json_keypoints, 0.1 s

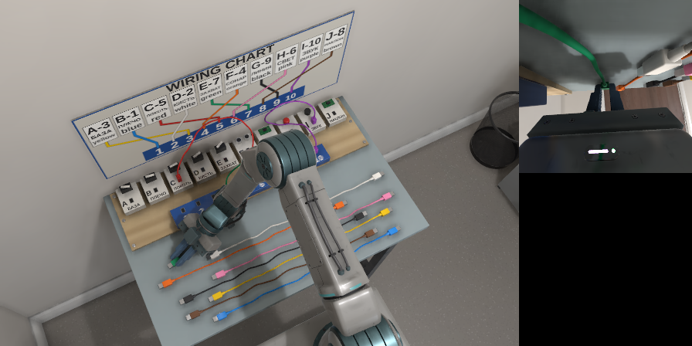R 481 250 17, -18 80 -58, -98 -22 1, 14. Base. Camera 41 237 1358, 39 -20 -90, -44 -90 1
{"arm": {"points": [502.1, 154.9, 86.6, 497.1, 254.1, 17.2, 464.1, 246.8, 17.4]}, "base": [0.0, 0.0, 0.000]}

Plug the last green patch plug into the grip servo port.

{"arm": {"points": [502.3, 155.0, 103.9, 490.9, 252.5, 34.1, 471.3, 248.2, 34.3]}}
